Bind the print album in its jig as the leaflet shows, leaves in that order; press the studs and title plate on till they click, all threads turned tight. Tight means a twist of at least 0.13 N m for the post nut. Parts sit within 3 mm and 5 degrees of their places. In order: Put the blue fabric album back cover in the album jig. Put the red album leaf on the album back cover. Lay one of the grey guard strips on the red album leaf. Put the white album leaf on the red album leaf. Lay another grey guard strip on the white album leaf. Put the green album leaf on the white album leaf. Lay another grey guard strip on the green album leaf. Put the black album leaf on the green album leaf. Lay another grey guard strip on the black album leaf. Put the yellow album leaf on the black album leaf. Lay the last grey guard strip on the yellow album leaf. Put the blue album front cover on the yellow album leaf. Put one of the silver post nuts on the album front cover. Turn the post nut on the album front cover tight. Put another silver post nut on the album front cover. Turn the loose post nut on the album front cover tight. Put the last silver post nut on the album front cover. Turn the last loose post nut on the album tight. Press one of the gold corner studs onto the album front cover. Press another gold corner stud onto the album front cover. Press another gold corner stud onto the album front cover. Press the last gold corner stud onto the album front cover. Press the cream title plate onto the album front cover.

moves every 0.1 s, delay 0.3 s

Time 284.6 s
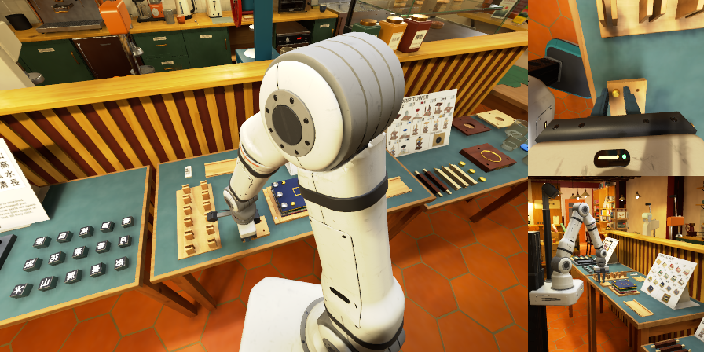C549 R488669327501600500472501596026e516528293 E509549

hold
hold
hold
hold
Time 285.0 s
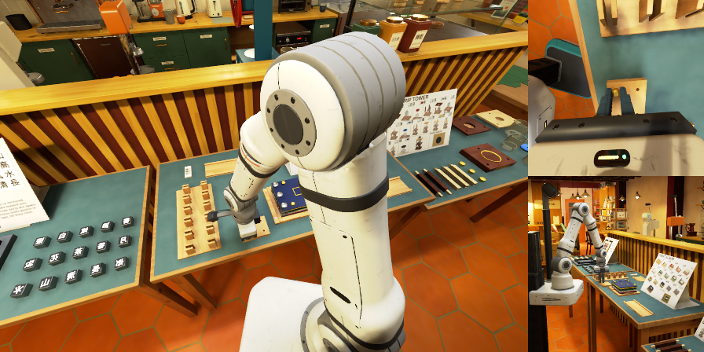C549 R488669327501600500472501596013e516528293 E509549

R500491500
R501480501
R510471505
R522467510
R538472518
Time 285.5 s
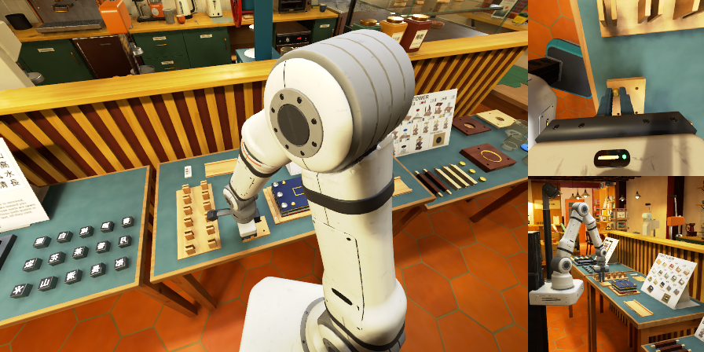C549 R488666327501600500472501596012e517527292 E509549

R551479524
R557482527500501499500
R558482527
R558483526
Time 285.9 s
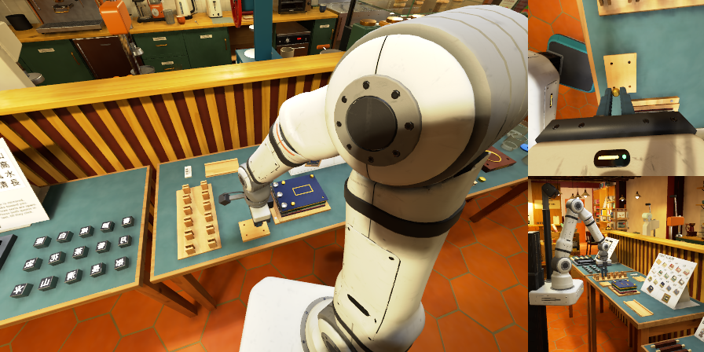C549 R500653333500600499471501596014e528522284 E509549

R558483527
R558483527
R558485527
R558493526
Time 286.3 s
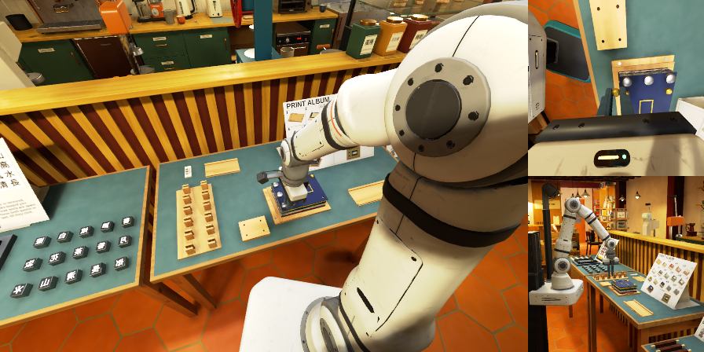C549 R525646344500600499472501596012e538520281 E509549

R553503525
R534519516500501499500
R513532506
R502531501
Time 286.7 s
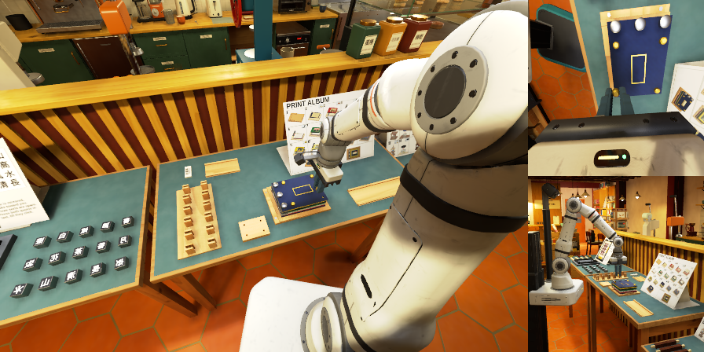C549 R550641356500600499472501596012e545521285 E509549

R500523501
R500512500
hold
hold
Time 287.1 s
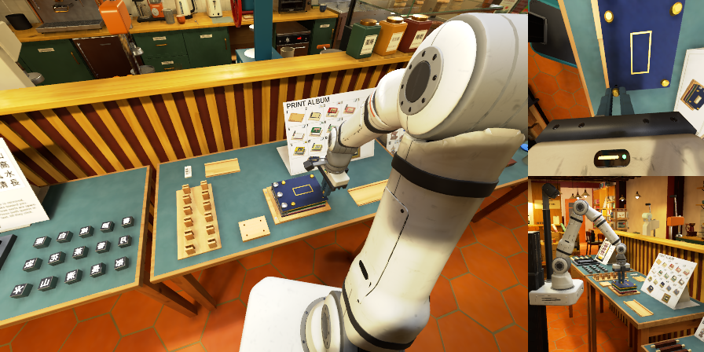C549 R556652359500600499473501596012e548525296 E509549

hold
R501502500
R501505500500499500500
R500505501
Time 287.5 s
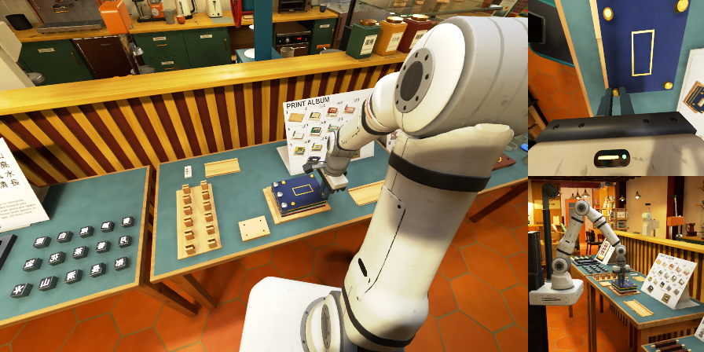C549 R556654359500600499473501596012e549526298 E509549

R500504501
R500504500
R500505499
R500505500
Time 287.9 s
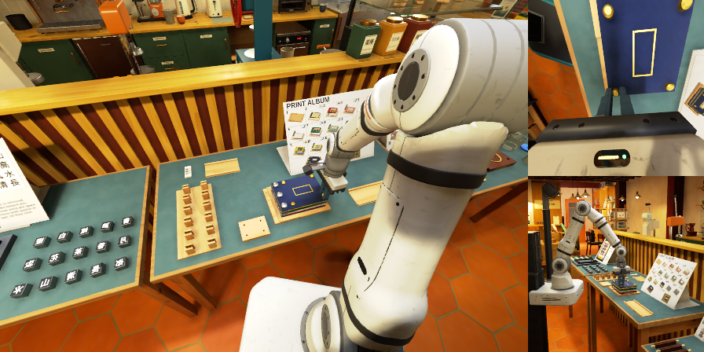C549 R556656359500600499472501596012e549526299 E509549

R500505500
R500504500
hold
hold
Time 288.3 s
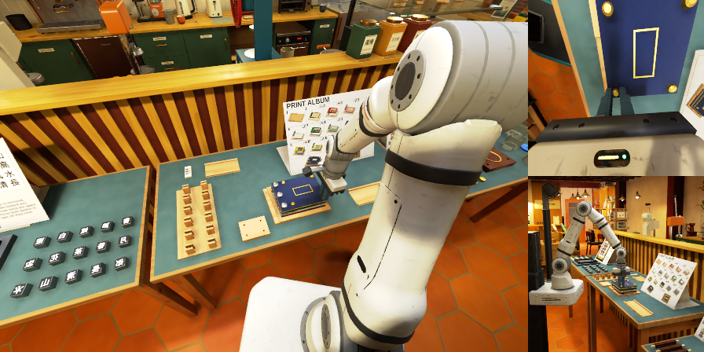C549 R556658359500600499472501596012e549527301 E509549

R500502500
R500500500
R500498500
R500497500
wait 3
R500498500500500500514
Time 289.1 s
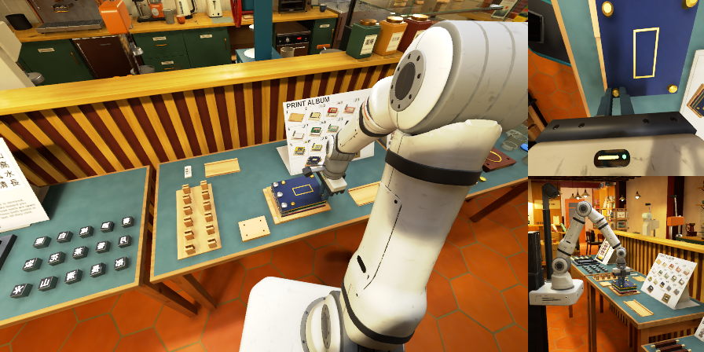C549 R556658359500600499472501596012e549527301 E509549

hold
hold
hold
hold
hold
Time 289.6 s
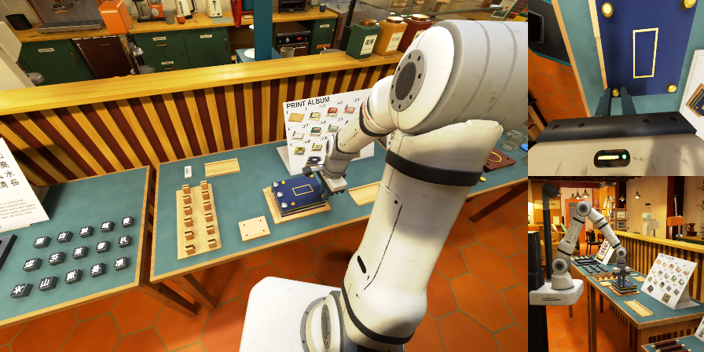C549 R556657359500600499472501596021e549527300 E509549

R500494500
R500482500
R490477503500497500520
R473482508500492500500
R457490514500486500500
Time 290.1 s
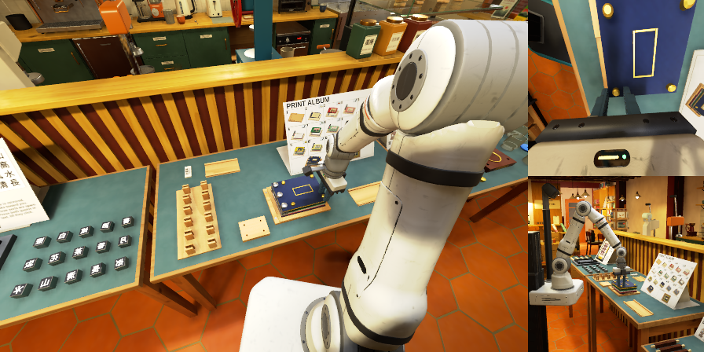C549 R556656359500600499472501596026e549526299 E509549

R445496518500482500500
R439499518500480500500
R437500519500480501500
R437500520500480501500
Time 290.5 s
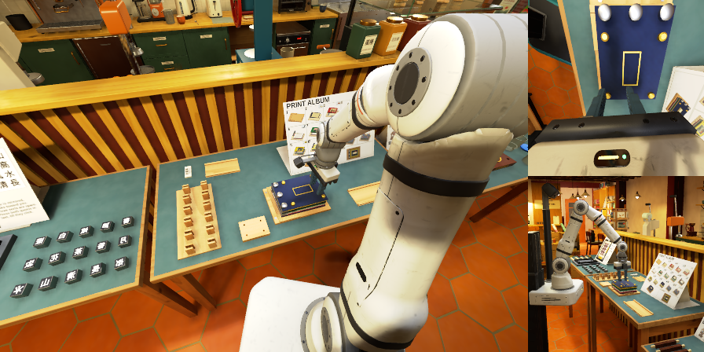C549 R545649362501600500461501592041e545525296 E509549

R437500520500479501500
R437501519499479501500
R437501519500480500500
R437500520500480501500
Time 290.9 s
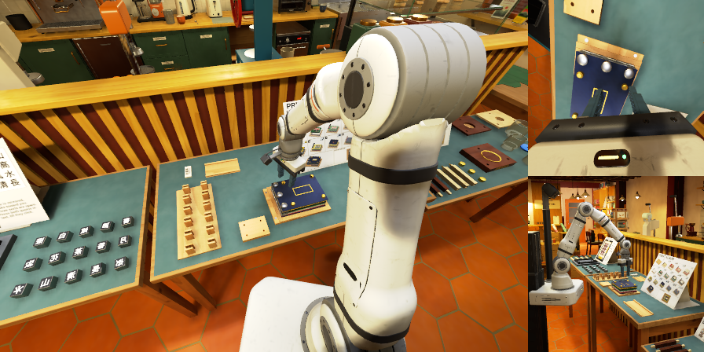C549 R519648371501600500436501577046e534528303 E509549

R437500520500480501500
R437500520500480501500
R437500520500479501500
R437500520500479501500
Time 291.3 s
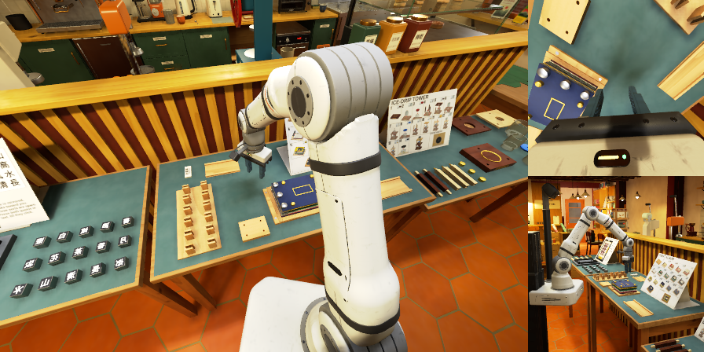C549 R491648379501600499415501553046e521535311 E509549

R437501520500480501500
R437501520500480501500
R437500520500480500500
R442501518501480500500
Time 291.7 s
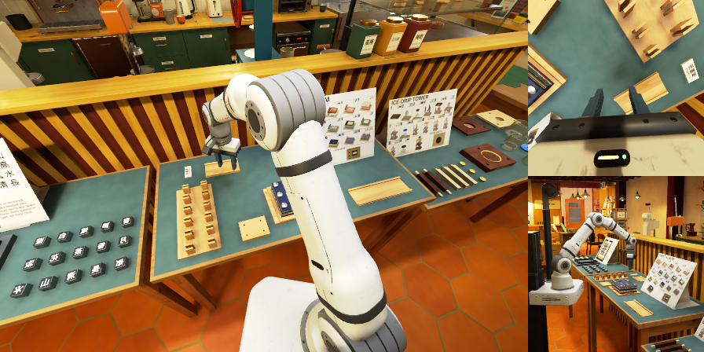C549 R464648388501600499403501525046e507546319 E509549

R450503516501481501500
R456503515500482501500
R464511513500486501500
R472524509
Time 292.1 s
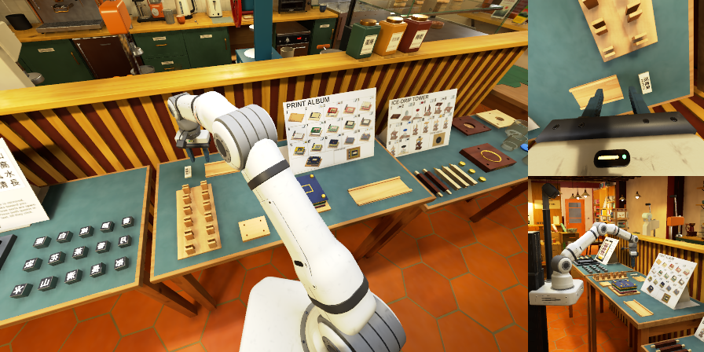C549 R437648396502600499400501494046e492565326 E509549

R483529506
R493528503
R499519500
R501508499
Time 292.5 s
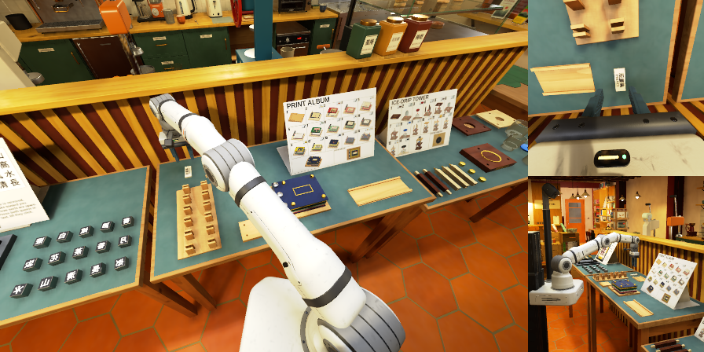C549 R421653402501600499403501475046e481590332 E509549

R500501500
hold
hold
R500506500
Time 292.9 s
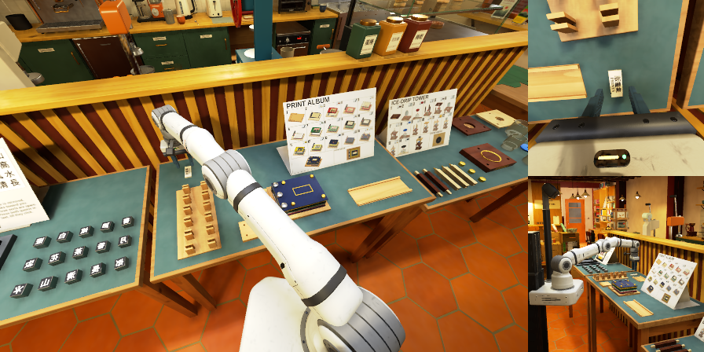C549 R419662402501600499403500475046e480596333 E509549

R500516500
R500523500
R500522500
R500515500
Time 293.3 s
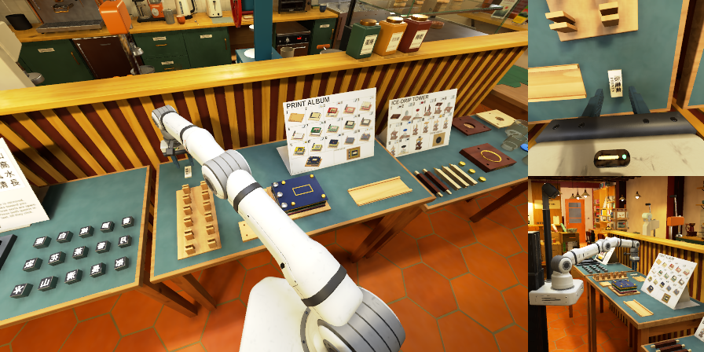C549 R419663402500600499403500475046e480597333 E509549

R500506500
hold
R500499500500500500460
R500499500500500500460
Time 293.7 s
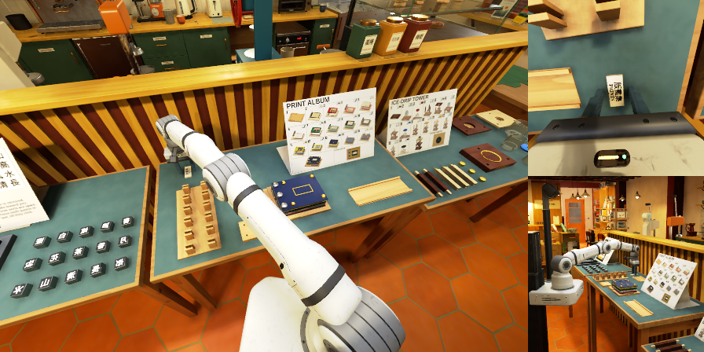C549 R419672402501600499403500475046e479600333 E509549

R500500500500500500460
R500500500500500500460
R500500500500500500467
hold
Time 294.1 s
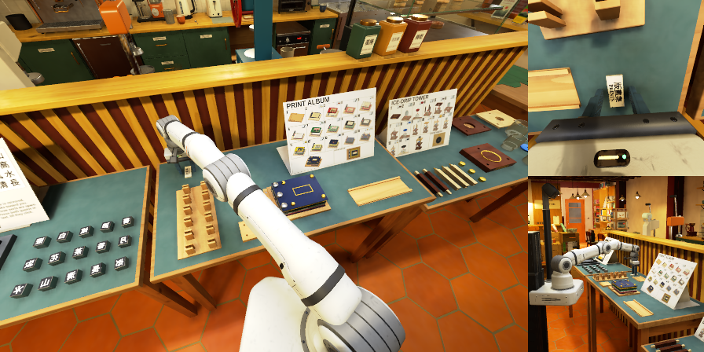C549 R419672402500600499403500475042e479600333 E509549

hold
hold
R500490500
R502480499
R512472496500504500500
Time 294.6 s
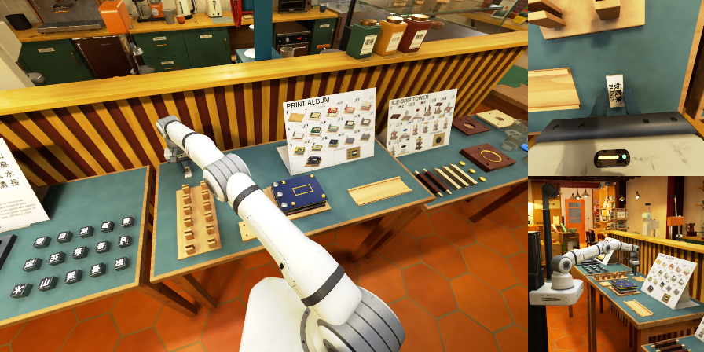C549 R419672402500600499403500475027e479600334 E509549

R523471493500509500500
R537476489500514500500
R549486486500518500500
R557490483500520500500
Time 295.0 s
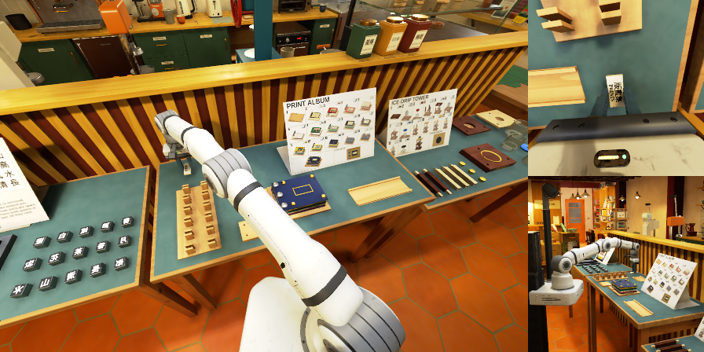C549 R421665402501600499403500477027e481592332 E509549

R560491482499522499500
R561491481499523499500
R562492481500522499500
R562491481500522499500
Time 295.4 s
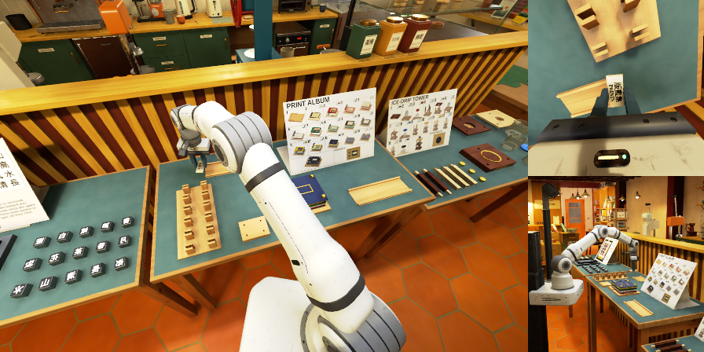C549 R441657396500600500400500503027e493565327 E509549

R562491482499523499500
R562491482499523500500
R562491482500523500500
R562490481500523499500
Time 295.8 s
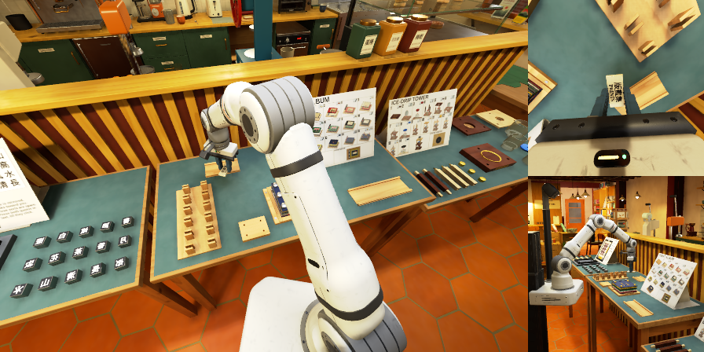C549 R467653388500600500407500536027e508546320 E509549

R561491482499522499500
R561491482499522499500
R562491482499523499500
R562492482500525499500
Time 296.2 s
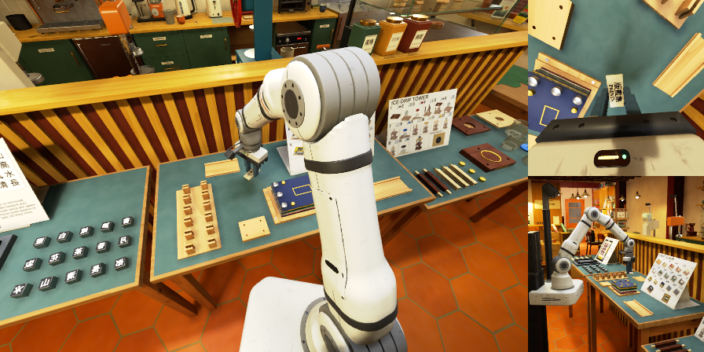C549 R494649380500600500425500566027e523535311 E509549

R561494483500526499500
R551502486500521499500
R538512490500512499500
R522519495
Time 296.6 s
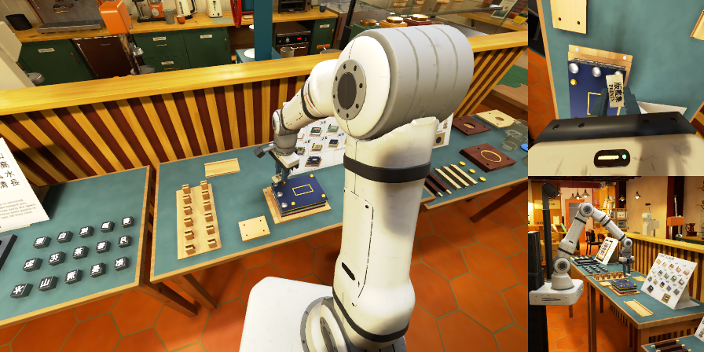C549 R521646372500600500453500588027e536527302 E509549

R508520498
R501514500500500500500
hold
R500501500
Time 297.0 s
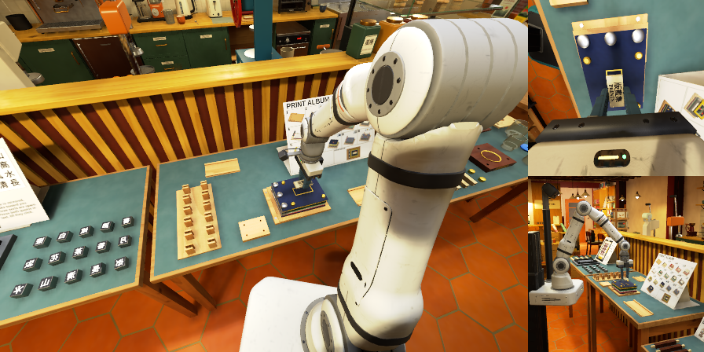C549 R538650367500600500472500596027e542526300 E509549

R500500500
hold
R500501500
R500503500
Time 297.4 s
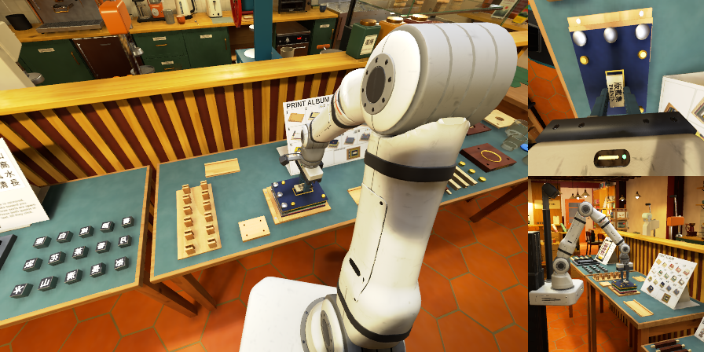C549 R538653367500600500472500596027e542527302 E509549

R500505500
R500505500
R500504500
R500504500
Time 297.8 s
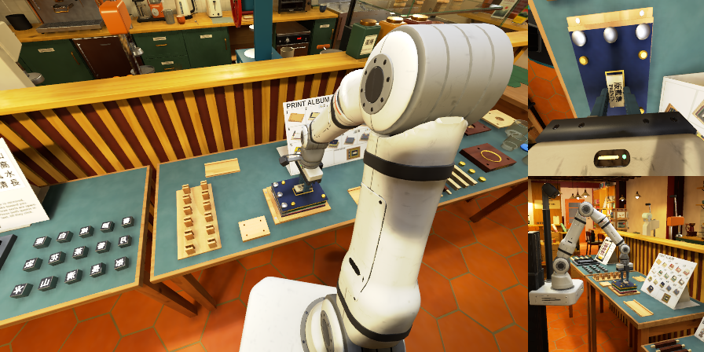C549 R538654367500600500472500596027e542528303 E509549

R500504500
R500505500
R500505500
R500505500
